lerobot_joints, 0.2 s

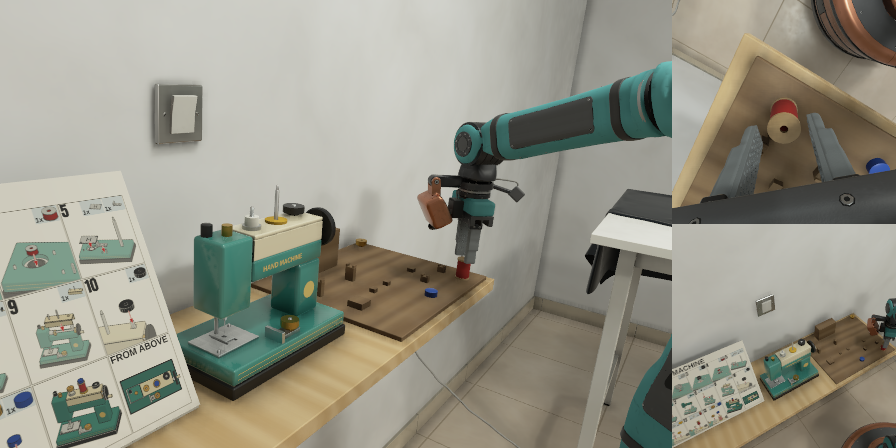R joints 23 -14 121 0 72 -73, 465 -174 62, 0 0 -100, -76 65 0, 41. Base. Camera -19 846 405, 61 -75 -27, -76 -65 7
{"j1.pos": 23.3, "j2.pos": -13.9, "j3.pos": 121.3, "j4.pos": 0.1, "j5.pos": 72.3, "j6.pos": -72.8, "grip.pos": 37, "forward.pos": 0.0, "left.pos": 0.0, "turn_left.pos": 0.0}

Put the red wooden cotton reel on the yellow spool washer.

{"j1.pos": 23.2, "j2.pos": -13.5, "j3.pos": 122.7, "j4.pos": 0.1, "j5.pos": 70.5, "j6.pos": -72.8, "grip.pos": 37, "forward.pos": 0.0, "left.pos": 0.1, "turn_left.pos": 0.0}
